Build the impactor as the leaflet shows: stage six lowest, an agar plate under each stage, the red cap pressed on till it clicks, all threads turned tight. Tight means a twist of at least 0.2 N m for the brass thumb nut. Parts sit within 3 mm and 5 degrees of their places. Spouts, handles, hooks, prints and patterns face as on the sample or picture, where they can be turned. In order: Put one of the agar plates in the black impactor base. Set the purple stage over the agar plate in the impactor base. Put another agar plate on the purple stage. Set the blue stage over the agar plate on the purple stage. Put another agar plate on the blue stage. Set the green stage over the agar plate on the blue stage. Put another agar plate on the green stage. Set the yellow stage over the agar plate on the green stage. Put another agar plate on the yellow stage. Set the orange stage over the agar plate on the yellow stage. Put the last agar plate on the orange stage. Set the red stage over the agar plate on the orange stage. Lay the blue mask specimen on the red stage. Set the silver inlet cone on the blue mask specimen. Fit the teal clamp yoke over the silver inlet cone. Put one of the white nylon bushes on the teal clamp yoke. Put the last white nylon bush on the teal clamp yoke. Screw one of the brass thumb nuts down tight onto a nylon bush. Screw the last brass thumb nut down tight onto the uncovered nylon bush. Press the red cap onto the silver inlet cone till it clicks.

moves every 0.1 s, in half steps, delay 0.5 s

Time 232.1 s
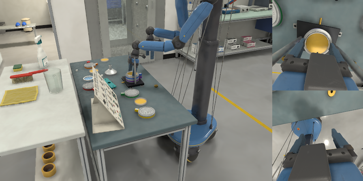C529 R524675723499600500467500594094e602628737 L484686661481598493467500594092e571619643

L535462514
L563476521
L581482512500500502500
L582480496498502504500
L564476457498504506500
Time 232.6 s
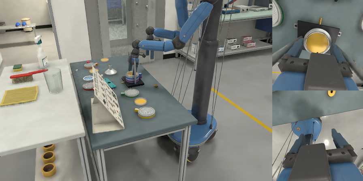C529 R524675723500600500467500594094e602628737 L485682661481598493467500594093e572620643

L542472418498504506500
L525472397496504506500
L513474393496504506500
L507474394496504506500
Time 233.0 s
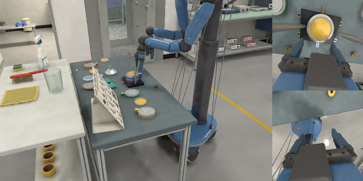C529 R524675723500600499467500594094e602628737 L498677664480598493467500594093e583625642

L505474394496504506500
L503474394496504508500
L503474392498504508500
L503472392498504506500
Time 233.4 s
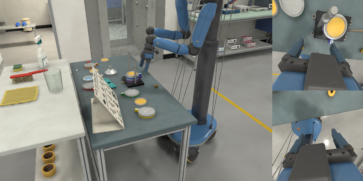C529 R524675723499600499467500594094e602628737 L507671646475596492471500596093e597629635

L501474392496502506500
L501474394496502506500
L503472394496504506500
L503472394496504506500
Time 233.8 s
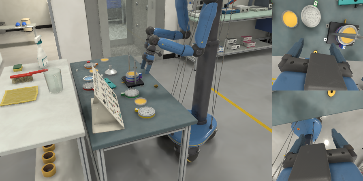C529 R524675723499600499467500594094e602628737 L508666623469595492474499597093e603630631

L505474396498504506500
L507474402498504506500
L507476410498502506500
L506482430498502506500
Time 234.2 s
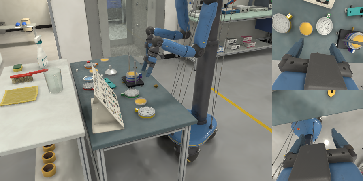C529 R524675723499600499467500594094e602628737 L508660599464593492477499597093e602630627

L504486454
L503492478
hold
hold
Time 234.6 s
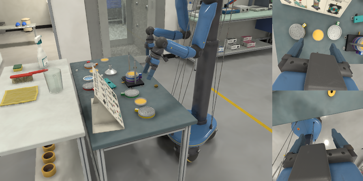C529 R524675723499600499467500594094e602628737 L510653574459591492480499598093e597628620

hold
L500500500
B502502503
B506510514
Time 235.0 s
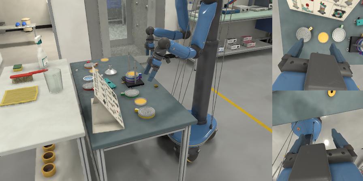C529 R524675723499600500467500594094e602628737 L510651568457590492481500598093e595628617

B511522529
B516533543
B521543554
B524550563
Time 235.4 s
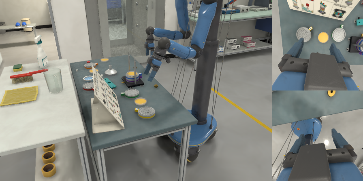C529 R524675723499600500467500594094e602628737 L510652568457590492481500598093e595628617

B525554568
B524554570
B523553569
B521548564
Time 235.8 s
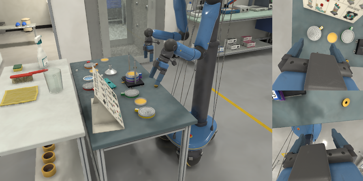C529 R519675703500600499457501590094e597628726 L521651548459590487471501596093e600628606

B519541555
B516533543
L498496506498500500500 B512523530
B506511516
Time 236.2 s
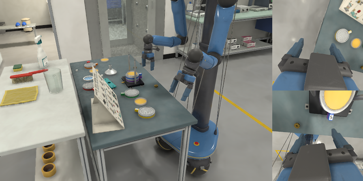C529 R517675654500600500439500580094e588628696 L551652503462590479451500587093e615628579

hold
hold
hold
L500500500
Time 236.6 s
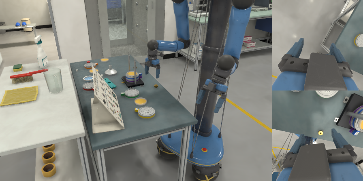C529 R523675620500600500428500569094e585628671 L580652476465590474438499579093e632628560

hold
hold
hold
hold
